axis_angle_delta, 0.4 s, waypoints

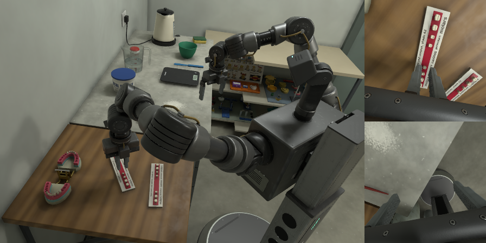R 453 60 121, 0 0 -100, 0 -100 0, 110. L 313 576 54, 0 0 -100, -17 -99 0, 16. Base. Camera -296 838 774, 61 -51 -61, -58 -81 10

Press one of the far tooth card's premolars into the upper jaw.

right position: 0.0 0.0 0.0
left position: 0.0 0.0 -2.5; rotation: -0.75 -0.04 -0.66 0.2
base: 0.0 0.0 0.0
